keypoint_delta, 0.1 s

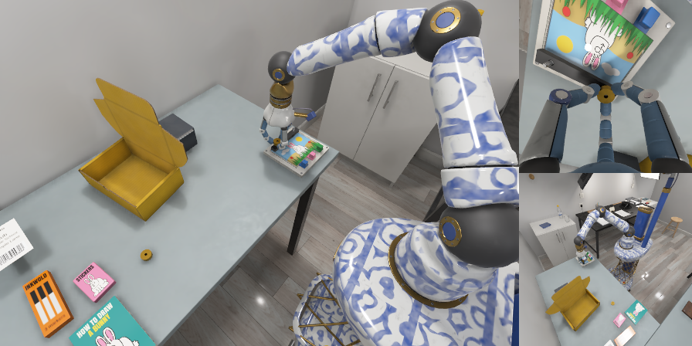R 66 599 606, 1 100 1, -66 1 -75, 20, tips 0 -17 146, 16 9 146, -15 9 145. Base. Camera 651, 1 78 62, 100 -2 0

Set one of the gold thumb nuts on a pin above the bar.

R500502500496500476502499520t501513494i480490488m515492492 B500500500
